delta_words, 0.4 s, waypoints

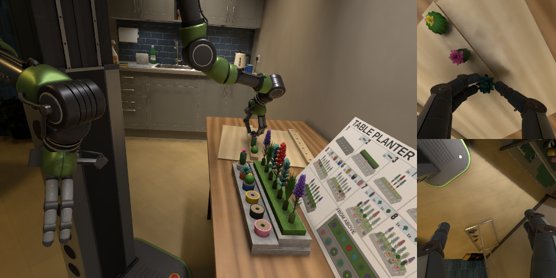R -281 334 345, -9 93 -35, 62 -22 -76, 126, tips 0 -75 146, 12 74 147, -12 74 147. L 233 381 993, 0 100 0, -64 0 77, 26, tips 0 23 145, 12 -20 146, -12 -22 146. Base. Camera 453, 3 40 92, 100 -6 0

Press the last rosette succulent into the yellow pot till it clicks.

R right 0i500500500m500500500 L up 4 tipaway 0 close 15t500486495i500513496m500515495 B500500500
